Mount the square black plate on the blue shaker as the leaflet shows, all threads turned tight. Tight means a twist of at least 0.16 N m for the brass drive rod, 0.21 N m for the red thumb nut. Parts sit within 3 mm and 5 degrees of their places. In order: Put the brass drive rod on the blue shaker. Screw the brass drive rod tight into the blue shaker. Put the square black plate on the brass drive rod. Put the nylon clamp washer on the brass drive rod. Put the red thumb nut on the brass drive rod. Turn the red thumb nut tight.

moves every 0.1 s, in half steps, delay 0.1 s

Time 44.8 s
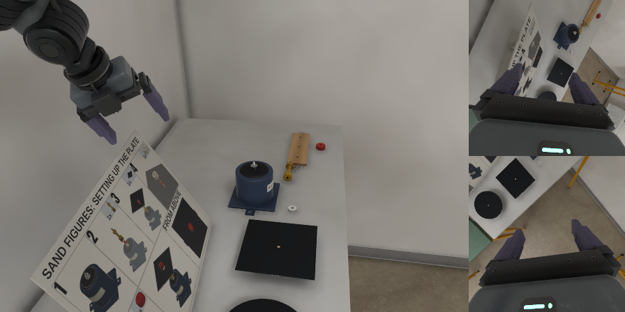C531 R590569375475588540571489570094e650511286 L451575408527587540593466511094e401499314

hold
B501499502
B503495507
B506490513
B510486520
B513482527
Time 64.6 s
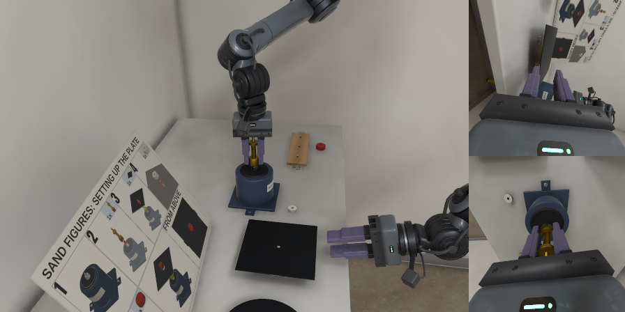C531 R504632466500600500400500508026e549544520 L540645402405524521476403505030e622556357

R500500500500508500500
R500500500500546500500e496496502
R500500500500584500500
R500500500500600500500e502500501
R500500500500604500500e496494502
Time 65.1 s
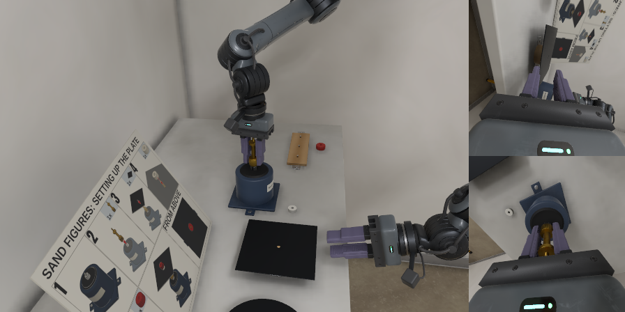C531 R504632466500600500413500550026e550544520 L540645402405524521476403505030e622556357

R500500500500604500500e500500500
R500500500500604500500e500500500
R500500500500604500500
R500500500500604500500e501502498
R501500498500606500500e498500499
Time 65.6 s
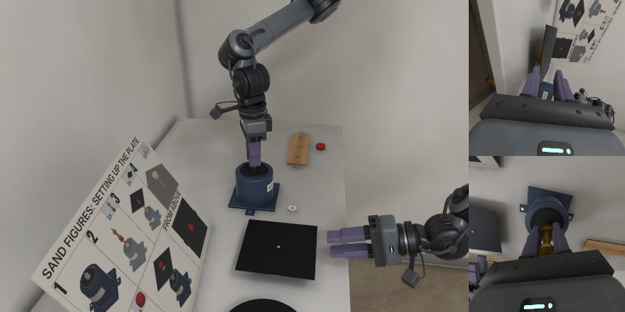C531 R503632466500600500495500600026e550544520 L540645402405524521476403505030e622556357

R501500498500604500500e498500499
R501500498501604498500
R501500498501604498500e500502496
R501500498500604500500e496496502
R501500498500604500500e500500500
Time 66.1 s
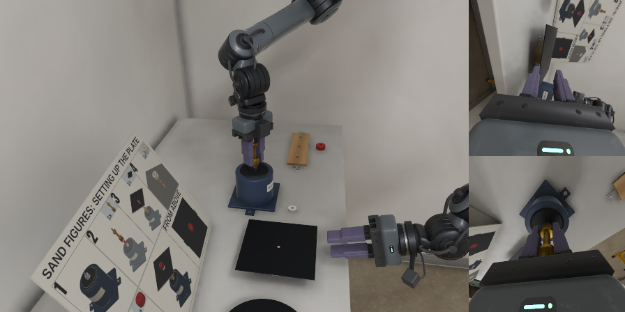C531 R504632466500600500582500558026e550545520 L540645402405524521476403505030e622556357

R499500497500604500500e501502498
R499500497500604500500e502504497
R499500497500604500500e500500500
R499500497500604500500
R499500497500604500500e501502498
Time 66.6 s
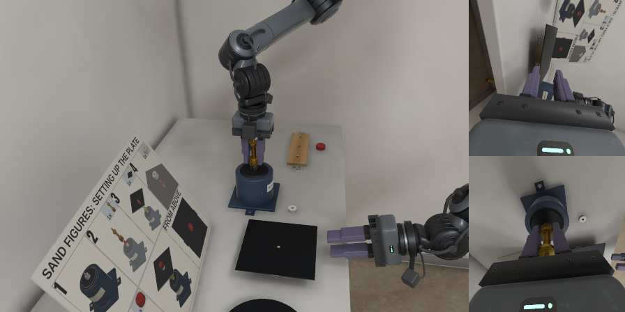C531 R504632466500600500593500462026e550545520 L540645402405524521476403505030e622556357

R499500497500604500500e498498499
R499500497500604500500e500500500
R498500499500604500500e500500500
R498500499500604500500e501502498
R498500499500604500500e497498501
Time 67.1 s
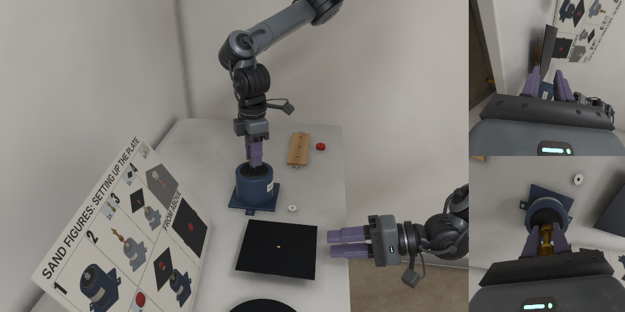C531 R504632466500600500518500402026e551545519 L540645402405524521476403505030e622556357

R498500499500606500500
R498500499500598500510
R498500499500560500500e508508495
R498500499500520500500
hold
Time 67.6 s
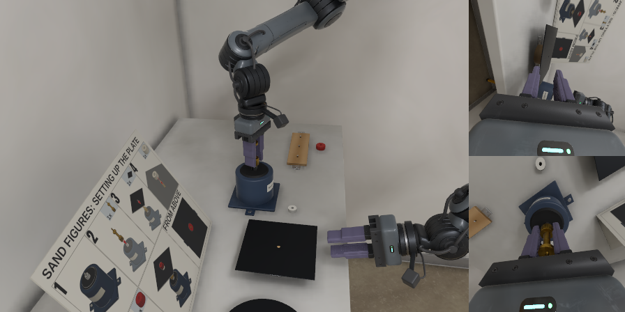C531 R504632466500600500444500417031e552547518 L540645402405524521476403505030e622556357

hold
hold
hold
R500500500500454500500
R500500500500408500500
R499500502500392500500
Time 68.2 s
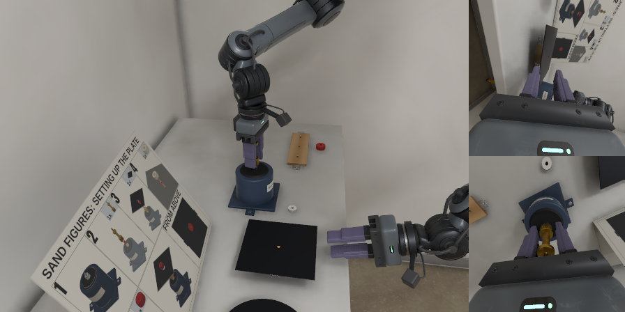C531 R504632466500600500466500406036e552547519 L540645402405524521476403505030e622556357

R499500502500392500500
R500500500500392500500
R501500498500392500500e478470510
R500500500500392500500
R499500502500392500500
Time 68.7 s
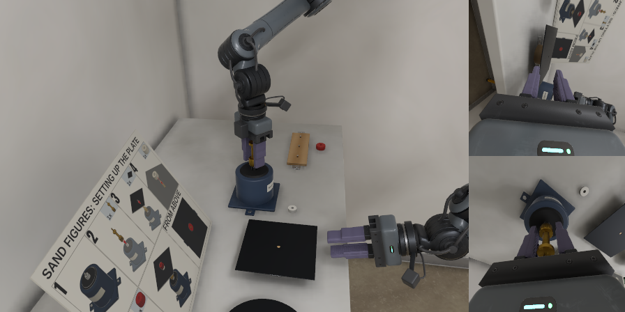C531 R504632466500600500564500423036e546540521 L540645402405524521476403505030e622556357

R500500500500390500500
R500500500500392500500
R500500500500392500500
R500498500498392499500e476468501
R500498500500392500500
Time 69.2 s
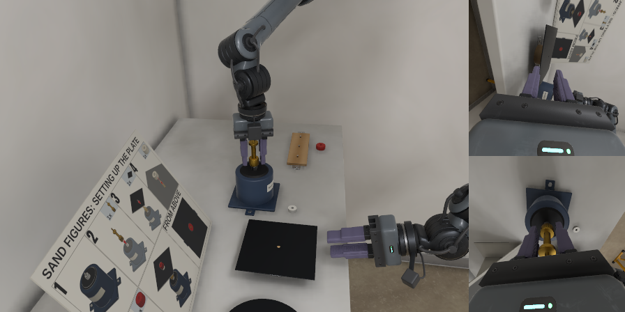C531 R504632466500600500599500517036e541533522 L540645402405524521476403505030e621556357

R500500500500392500500
R501500498500392500500
R500500500500392500500
R500500500500392500500e475466491
R500500500500392500500
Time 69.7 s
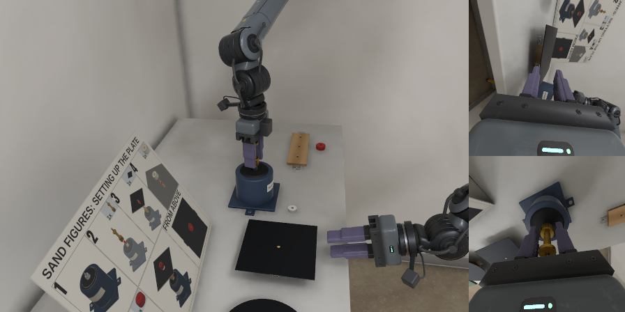C531 R504632466500600500535500594036e534525521 L540645402405524521476403505030e621556357

R500498500500392500500
R500500500500392500500
R500500500500392500500
R500500500498392499500
R500498500498392499500
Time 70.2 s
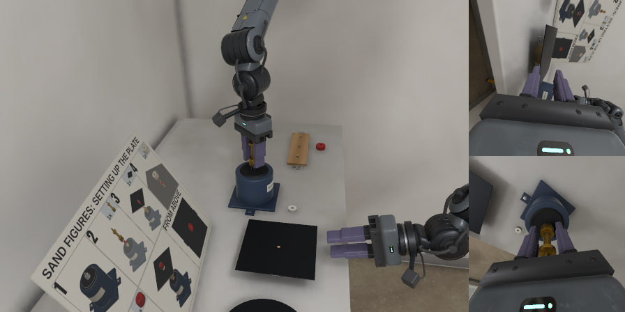C531 R504632466500600500436500577036e528516518 L540645402405524521476403505030e622556357

R500498500500392500500e490484489
R500500500500392500500e498496496
R502502501500400500500e502504501
R499500502500438500500
R500500500500480500500
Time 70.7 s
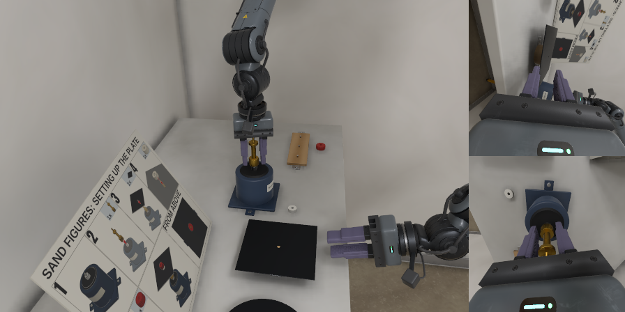C531 R504632466500600500400500491036e526512515 L540645402405524521476403505030e622556357

hold
R500500500500500500465
hold
hold
hold
hold
